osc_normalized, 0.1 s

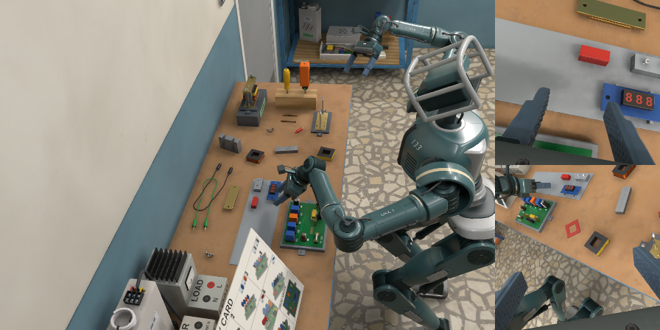R 331 -383 302, 42 67 -62, 62 -71 -34, 110. L 576 113 78, 64 0 -77, -1 -100 0, 57. Base. Camera 301 1310 1357, 22 -71 -67, -97 -20 -11

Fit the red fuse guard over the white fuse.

[0.000, 0.000, 0.000, 0.000, 0.000, 0.000, -1.00, 0.128, -0.024, -0.015, 0.000, 0.003, -0.007, -0.07, 0.000, 0.000, 0.000]
